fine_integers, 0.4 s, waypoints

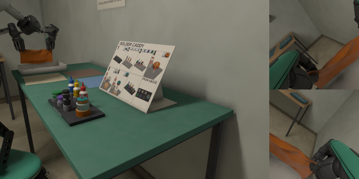R 642 -27 159, 8 20 -98, 62 76 20, 0, tips 17 46 121, 16 60 126, 4 56 125, -12 52 122, -27 54 110. L 503 99 158, 18 7 -98, -76 -62 -19, 0, tips 15 -45 121, 19 -57 125, 4 -57 125, -13 -51 121, -28 -54 109. Base. Camera -754 -1179 334, 92 26 -30, 27 -96 0
64181,-2745,15930,10373,29404,3342,0,1662,4560,12081,1591,6021,12560,369,5633,12460,-1205,5210,12189,-2736,5373,10951,50338,9882,15830,-27002,12880,-2037,0,1513,-4451,12144,1891,-5724,12525,380,-5699,12462,-1257,-5143,12110,-2769,-5412,10925,0,0,0

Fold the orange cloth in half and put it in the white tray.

63488,-3978,16380,10368,29339,3559,0,1919,6799,10872,1999,3950,11755,469,4903,12077,-1206,5278,12190,-2710,5462,10952,49599,8720,16351,-26801,12944,-2090,0,1940,-6893,10815,1965,-3891,11725,480,-4876,12098,-1258,-5138,12111,-2762,-5409,10926,112,369,108
